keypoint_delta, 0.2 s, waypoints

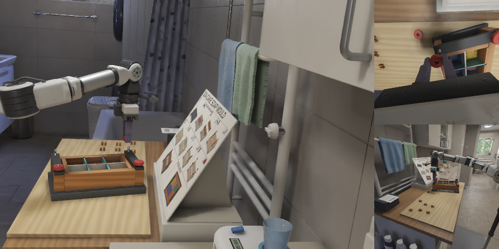R -173 407 1351, 0 100 0, 32 0 -95, 27. Camera 552, 2 25 97, 100 -7 0

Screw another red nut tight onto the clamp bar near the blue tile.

R507507493508500473493500525
